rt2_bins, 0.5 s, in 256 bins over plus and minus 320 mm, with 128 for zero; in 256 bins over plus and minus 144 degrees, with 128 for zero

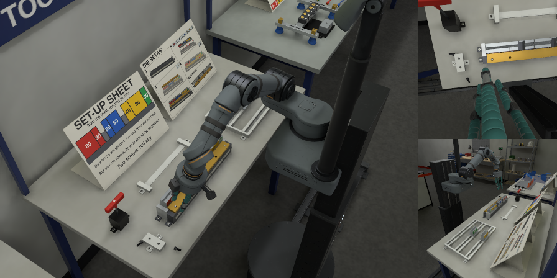R 328 435 1015, 24 2 -97, 59 -79 13, 40. Base. Camera -223 1146 2295, 36 -58 -73, -85 -53 0

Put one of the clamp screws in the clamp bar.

0 121 161 102 127 139 134 175 128 128 128
